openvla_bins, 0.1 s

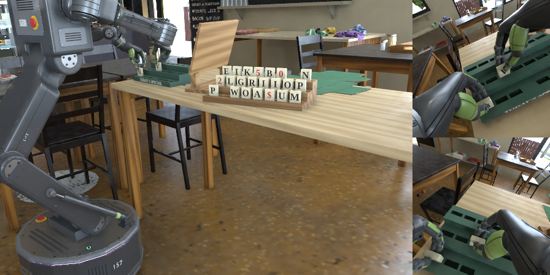R -239 -384 1971, -23 79 57, 77 -21 60, 13, tips 15 30 124, 24 58 126, 6 59 125, -10 43 56, -22 41 51. L -342 -363 2011, 26 96 9, -76 26 -60, 13, tips 15 -33 125, 24 -62 125, 7 -61 125, -11 -43 56, -22 -42 51. Base. Camera 1127, -4 -95 -32

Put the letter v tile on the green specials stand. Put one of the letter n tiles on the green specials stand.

128 121 121 128 126 127 89 128 128 128 128 128 128 128 129 128 128 128 130 128 128 129 128 120 124 128 126 127 86 128 128 128 128 128 128 128 128 128 128 129 129 128 128 129 128 128 128
